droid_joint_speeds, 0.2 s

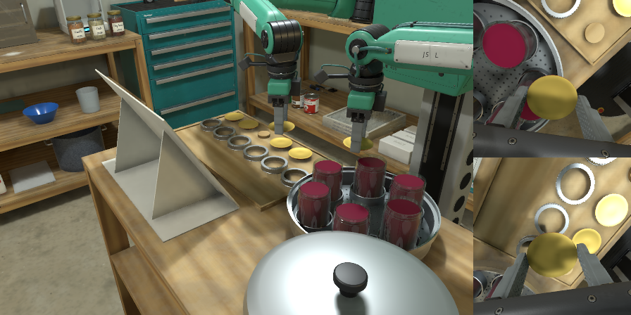R joints 102 26 -104 100 -81 80 -60, 564 -67 919, -1 -1 -100, -74 -68 1, 64. L joints 95 36 -96 117 92 -86 23, 491 111 918, 0 0 -100, -84 -54 0, 64. Torso joints 565. Base. Camera 1135 624 1326, -47 -74 -49, -83 56 -5

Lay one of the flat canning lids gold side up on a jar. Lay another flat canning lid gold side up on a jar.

[-0.10, -0.63, 0.09, -0.70, 0.07, 0.06, -0.06, 0.43, 0.08, 0.38, -0.09, 0.11, 0.02, 0.04, -0.27, 0.43, 0.000, 0.000, 0.000, 0.00]
